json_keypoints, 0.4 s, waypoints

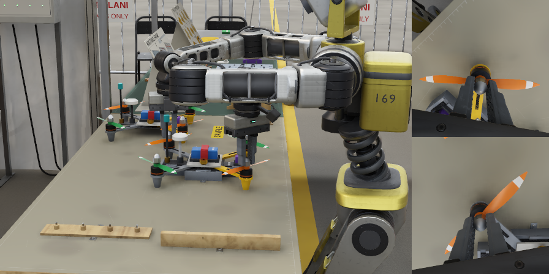R 528 -151 80, 0 0 -100, -93 -38 0, 18. L 263 37 80, 0 0 -100, 68 74 0, 18. Base. Camera -35 1641 619, 23 -93 -28, -97 -25 0
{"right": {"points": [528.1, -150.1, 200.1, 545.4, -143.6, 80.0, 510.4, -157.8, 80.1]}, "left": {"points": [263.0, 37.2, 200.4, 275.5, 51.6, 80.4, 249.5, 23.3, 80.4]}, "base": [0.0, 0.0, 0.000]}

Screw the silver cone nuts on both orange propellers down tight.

{"right": {"points": [528.1, -150.0, 200.1, 537.7, -150.6, 80.0, 517.7, -150.2, 80.1]}, "left": {"points": [262.7, 37.0, 200.5, 271.6, 41.4, 80.5, 253.4, 33.2, 80.5]}, "base": [-0.1, 0.0, 0.000]}
